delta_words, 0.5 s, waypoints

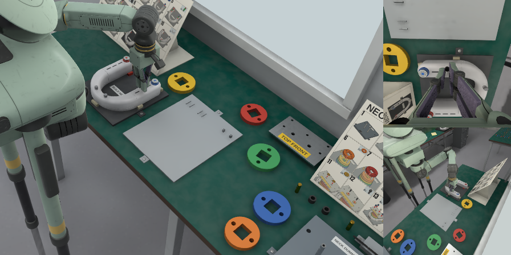R -57 1005 1134, 0 100 -1, -72 0 -69, 8. Base. Camera 1093, 7 73 68, 99 -10 0

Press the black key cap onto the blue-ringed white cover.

R left 6 down 4 away 17 tipaway 0 close 8
